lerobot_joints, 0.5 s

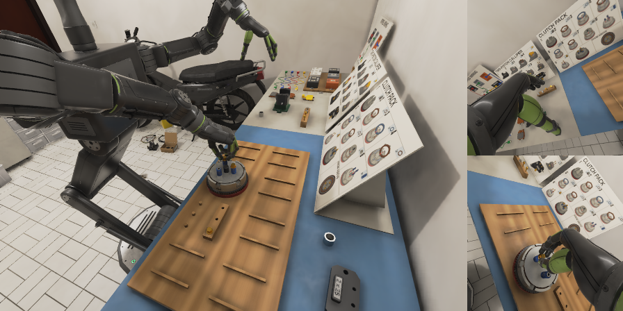R joints 116 33 -127 123 -126 45 -99, 440 -64 106, 1 0 -100, 88 47 1, 6, tips 15 39 124, 24 60 125, 6 61 125, -10 40 64, -21 39 58. L joints 91 58 -56 105 73 -97 40, 495 292 317, 0 0 -100, -100 0 0, 96, tips 15 12 123, 21 -106 124, 4 -106 125, -13 -107 122, -28 -104 102. Torso joints 375. Base. Camera 624 -566 505, -23 77 -60, 97 24 -7
{"right_j1.pos": 116.1, "right_j2.pos": 32.7, "right_j3.pos": -126.7, "right_j4.pos": 123.3, "right_j5.pos": -126.1, "right_j6.pos": 45.4, "right_j7.pos": -99.0, "right_grip.pos": 6, "right_thumb_x.pos": 15.0, "right_thumb_y.pos": 39.2, "right_thumb_z.pos": 124.1, "right_index_x.pos": 23.6, "right_index_y.pos": 59.9, "right_index_z.pos": 124.9, "right_middle_x.pos": 6.0, "right_middle_y.pos": 60.6, "right_middle_z.pos": 125.5, "right_ring_x.pos": -9.8, "right_ring_y.pos": 40.1, "right_ring_z.pos": 64.3, "right_little_x.pos": -21.4, "right_little_y.pos": 39.2, "right_little_z.pos": 58.3, "left_j1.pos": 91.3, "left_j2.pos": 58.5, "left_j3.pos": -55.9, "left_j4.pos": 105.4, "left_j5.pos": 73.4, "left_j6.pos": -97.1, "left_j7.pos": 40.4, "left_grip.pos": 100, "left_thumb_x.pos": 15.1, "left_thumb_y.pos": 12.0, "left_thumb_z.pos": 123.1, "left_index_x.pos": 21.1, "left_index_y.pos": -105.6, "left_index_z.pos": 124.2, "left_middle_x.pos": 4.0, "left_middle_y.pos": -106.2, "left_middle_z.pos": 125.3, "left_ring_x.pos": -12.5, "left_ring_y.pos": -106.9, "left_ring_z.pos": 121.5, "left_little_x.pos": -28.1, "left_little_y.pos": -104.4, "left_little_z.pos": 102.2, "t1.pos": 375.0, "forward.pos": 0.0, "left.pos": 0.0, "turn_left.pos": 0.0}

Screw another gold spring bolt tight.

{"right_j1.pos": 111.6, "right_j2.pos": 19.1, "right_j3.pos": -119.3, "right_j4.pos": 119.8, "right_j5.pos": -117.2, "right_j6.pos": 79.1, "right_j7.pos": -56.7, "right_grip.pos": 0, "right_thumb_x.pos": 16.1, "right_thumb_y.pos": 50.2, "right_thumb_z.pos": 120.0, "right_index_x.pos": 23.1, "right_index_y.pos": 54.2, "right_index_z.pos": 123.6, "right_middle_x.pos": 5.7, "right_middle_y.pos": 52.9, "right_middle_z.pos": 122.3, "right_ring_x.pos": -9.8, "right_ring_y.pos": 40.1, "right_ring_z.pos": 58.6, "right_little_x.pos": -20.7, "right_little_y.pos": 39.7, "right_little_z.pos": 53.7, "left_j1.pos": 91.2, "left_j2.pos": 58.5, "left_j3.pos": -56.0, "left_j4.pos": 105.4, "left_j5.pos": 73.4, "left_j6.pos": -97.0, "left_j7.pos": 40.5, "left_grip.pos": 100, "left_thumb_x.pos": 15.1, "left_thumb_y.pos": 12.0, "left_thumb_z.pos": 123.1, "left_index_x.pos": 21.1, "left_index_y.pos": -105.6, "left_index_z.pos": 124.2, "left_middle_x.pos": 4.0, "left_middle_y.pos": -106.2, "left_middle_z.pos": 125.3, "left_ring_x.pos": -12.5, "left_ring_y.pos": -106.9, "left_ring_z.pos": 121.5, "left_little_x.pos": -28.1, "left_little_y.pos": -104.4, "left_little_z.pos": 102.2, "t1.pos": 376.1, "forward.pos": 0.0, "left.pos": 0.1, "turn_left.pos": 0.0}
